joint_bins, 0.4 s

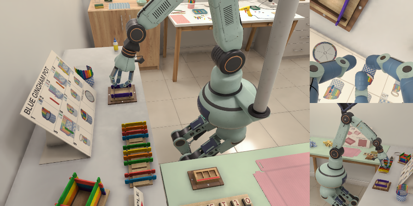R joints 3 4 117 -1 27 -90, 467 -30 153, 36 -3 -93, 4 100 -2, 16, tips 0 -16 147, 14 8 146, -13 8 146. Torso joints 191. Base. Camera 481 720 674, -18 -73 -66, -97 23 1

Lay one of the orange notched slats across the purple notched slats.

90 125 134 116 121 177 29 128 128 128 128 128 128 128 128 128 128 128 128 128
